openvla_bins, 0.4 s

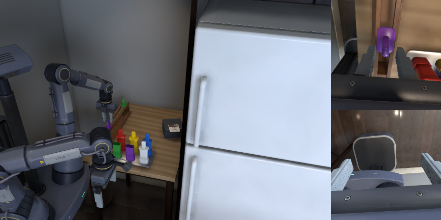R -205 283 996, -3 84 54, -21 52 -83, 110. L -342 57 1691, -3 84 54, 97 15 -18, 32. Base. Camera 1114, 3 -84 -54

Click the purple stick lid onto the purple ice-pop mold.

128 128 128 128 128 128 255 127 148 141 129 128 128 75 128 128 128
